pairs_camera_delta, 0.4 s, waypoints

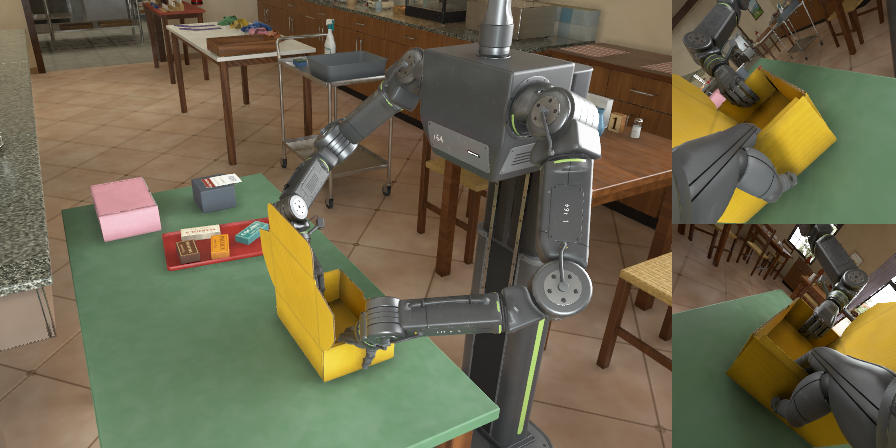R -53 164 1340, 2 90 43, 45 38 -81, 9, tips 13 32 103, 19 53 105, 3 54 105, -11 55 101, -23 53 91. L 55 280 1157, 0 88 47, 43 42 -80, 4, tips 13 -32 103, 17 -48 105, 3 -49 104, -11 -48 102, -23 -50 91. Base. Camera 796, 0 -89 -46

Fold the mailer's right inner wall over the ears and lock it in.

R: position x=+0 y=+9 z=+5 rotation rx=-1.9 ry=+0.4 rz=-0.9 grip=-9 thumb thumb_x=+3 thumb_y=+24 thumb_z=-12 index index_x=-2 index_y=-15 index_z=-6 middle middle_x=+0 middle_y=-7 middle_z=-3 ring ring_x=+0 ring_y=-2 ring_z=-1 little little_x=+0 little_y=-1 little_z=+0 | L: position x=+1 y=+3 z=+2 rotation rx=-0.1 ry=+0.0 rz=-0.3 grip=-3 thumb thumb_x=+3 thumb_y=-29 thumb_z=-17 index index_x=-1 index_y=+17 index_z=-8 middle middle_x=+0 middle_y=+5 middle_z=-3 ring ring_x=+0 ring_y=+3 ring_z=-1 little little_x=+0 little_y=+1 little_z=+0 | base forward=+0 left=-1 turn_left=+0.0
